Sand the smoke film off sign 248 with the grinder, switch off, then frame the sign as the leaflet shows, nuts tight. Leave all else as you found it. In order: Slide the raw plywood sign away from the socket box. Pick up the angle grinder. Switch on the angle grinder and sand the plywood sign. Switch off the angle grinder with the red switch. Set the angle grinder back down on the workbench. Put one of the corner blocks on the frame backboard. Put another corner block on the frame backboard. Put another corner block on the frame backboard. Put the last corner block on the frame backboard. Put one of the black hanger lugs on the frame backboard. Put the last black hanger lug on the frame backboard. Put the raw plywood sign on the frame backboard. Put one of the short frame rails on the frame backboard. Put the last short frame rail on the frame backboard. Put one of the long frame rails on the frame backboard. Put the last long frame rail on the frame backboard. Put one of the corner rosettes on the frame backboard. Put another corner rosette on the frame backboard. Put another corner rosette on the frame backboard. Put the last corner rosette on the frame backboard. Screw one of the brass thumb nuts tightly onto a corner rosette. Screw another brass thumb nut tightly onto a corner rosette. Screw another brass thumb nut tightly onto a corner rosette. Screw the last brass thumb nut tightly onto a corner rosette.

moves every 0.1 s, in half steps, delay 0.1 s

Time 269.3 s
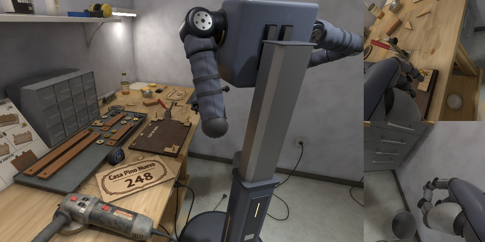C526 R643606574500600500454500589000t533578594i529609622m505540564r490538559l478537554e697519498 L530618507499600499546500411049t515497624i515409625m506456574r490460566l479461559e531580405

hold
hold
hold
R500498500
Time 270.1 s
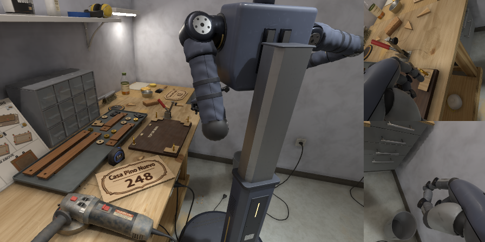C526 R643606575500600500454500589000t533578594i529609622m505540564r490538559l478537554e698520498 L530618507499600500546500411049t515497624i515409625m506456574r490460566l479461559e532583406

Re504510495 L500500500e508534507
R500500500e503510497 Le508530507
Re501508496 L500502500e507522505
Le503512503
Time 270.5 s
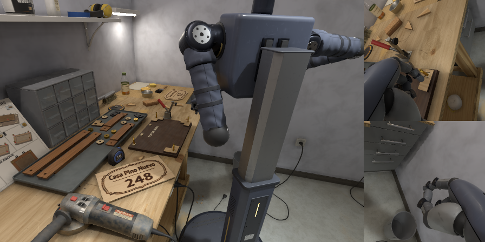C526 R643606574500600500454500589000t533578594i529609622m505540564r490538559l478537554e699522497 L530618507499600500546500411049t515497624i515409625m506456574r490460566l479461559e534590407

R498500499
hold
hold
hold
R500462500 L500490500e494504504
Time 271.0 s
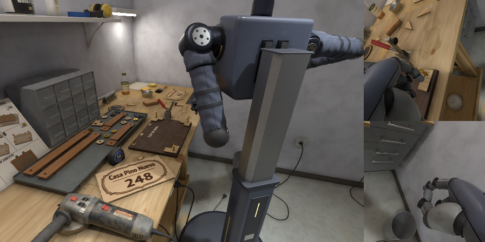C526 R643606574500600500454500589000t533578594i529609622m505540564r490538559l478537554e699523496 L530618507499600500546500411049t515497624i515409625m506456574r490460566l479461559e534592408

R500430500 L498480499e488506509
R499448497 L498484499e492504506
Le497502503
R500498500 L500500500
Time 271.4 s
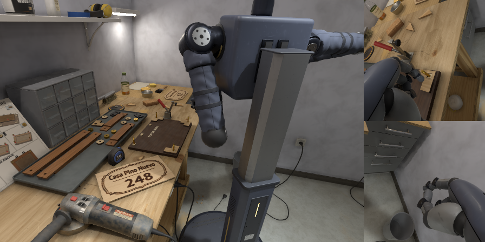C526 R643596574500600500454500589000t533578594i529609622m505540564r490538559l478537554e700517495 L530616506499600500546500411049t515497624i515409625m506456574r490460566l479461559e532593409

hold
hold
hold
hold
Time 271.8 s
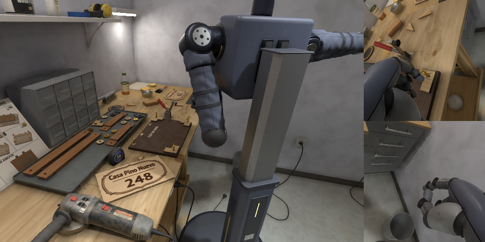C526 R643596574500600500454500589000t533578594i529609622m505540564r490538559l478537554e700517494 L530616507499600499546500411049t515497624i515409625m506456574r490460566l479461559e532593409

R501500498
hold
hold
hold
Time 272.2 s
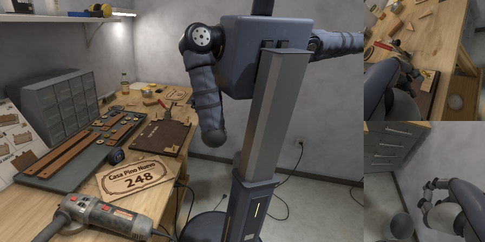C526 R643596574500600500454500589000t533578594i529609622m505540564r490538559l478537554e700516494 L530616507499600500546500411049t515497624i515409625m506456574r490460566l479461559e532593409

R500504500 L500504500
R498518499e500518500 L500518500e500518500
R498534499e500536500 L498534499e500536500
R500544500e500544500 L498544499e499542497
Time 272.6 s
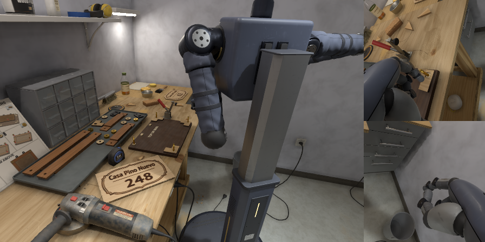C526 R643600574500600500454500589000t533578594i529609622m505540564r490538559l478537554e700518495 L530619507499600500546500411049t515497624i515409625m506456574r490460566l479461559e532594409

R501546503e499544502 L500548500e499538496
R500546500e499542502 L500546500e499538497
R498540499e500540500 L500538500e498540499
R498532499e501536498 L500532500e501540503
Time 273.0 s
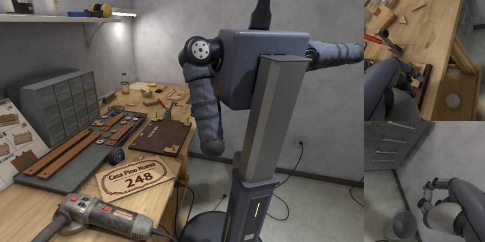C526 R644610574500600500454500589000t533578594i529609622m505540564r490538559l478537554e699528495 L530629507499600499546500411049t515497624i515409625m506456574r490460566l479461559e532603408

R500518500e501526496 L500520500e505534504
hold
R500500500
hold
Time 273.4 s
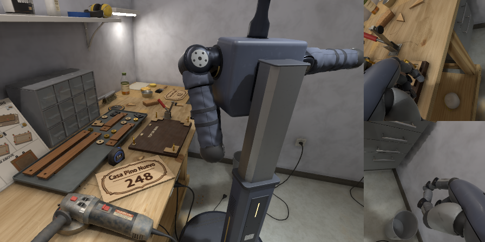C526 R644613574500600500454500589000t533578594i529609622m505540564r490538559l478537554e700534494 L530632507499600500546500411049t515497624i515409625m506456574r490460566l479461559e533610409

hold
hold
L478492501500504500500e468512508
L454482503500506500500e429522520
L428474506501508498500e389526531
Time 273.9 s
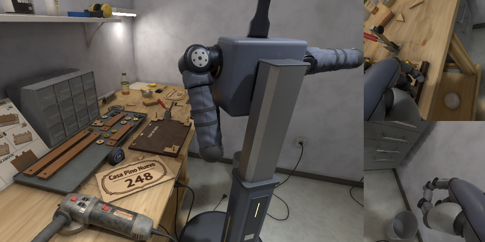C526 R644613574500600500454500589000t533578594i529609622m505540564r490538559l478537554e700534494 L528632507499600500545500411049t515497624i515409625m506456574r490460566l479461559e530610409

L409468511501510498500e355518538
L401468512500512500500e357502533
L399474509498512499500e390490517
L400482507498512499500
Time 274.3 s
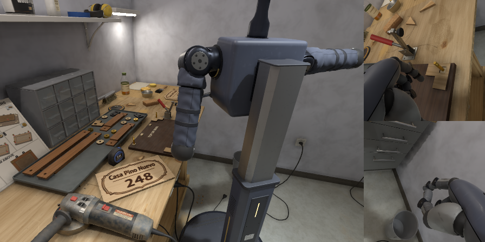C526 R643613574500600500454500589000t533578594i529609622m505540564r490538559l478537554e700533494 L510625509500600500538500408049t515497624i515409625m506456574r490460566l479461559e502614416

L400488507500512500500
L397494508503512499500
L395498510501512498500
L396498508500512500500
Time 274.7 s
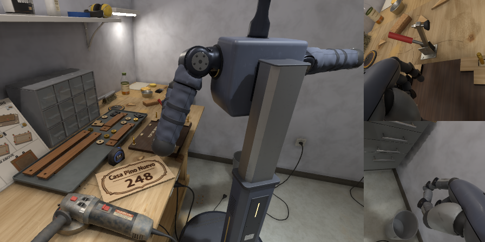C526 R644613574500600500454500589000t533578594i529609622m505540564r490538559l478537554e700534494 L484622511500600500528500404049t515497624i515409625m506456574r490460566l479461559e480607415

L397498508500512500500
L399498509500512500500
L397496508502512501500
L397496508502512501500
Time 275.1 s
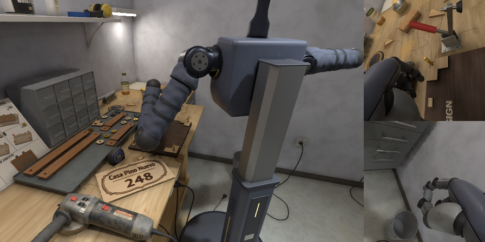C526 R643613574500600500454500589000t533578594i529609622m505540564r490538559l478537554e700534494 L464622513501600499520499402049t515497624i515409625m506456574r490460566l479461559e469601414

L396498508500512500500
L396498508500512500500
L396498508500510500500
L398498507501510503500e466476524
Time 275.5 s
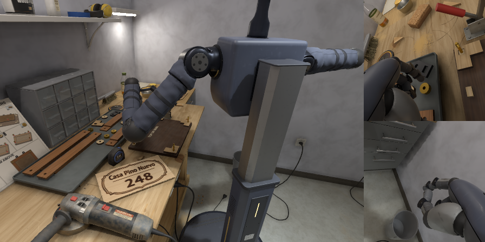C526 R643613574500600500454500589000t533578594i529609622m505540564r490538559l478537554e700534494 L441621515501600500510500401049t515497624i515409625m506456574r490460566l479461559e459593416

L397500502501510503500e469478527
L396504500500510500500e470476532
L397508498500508500500
L398510494499508502500
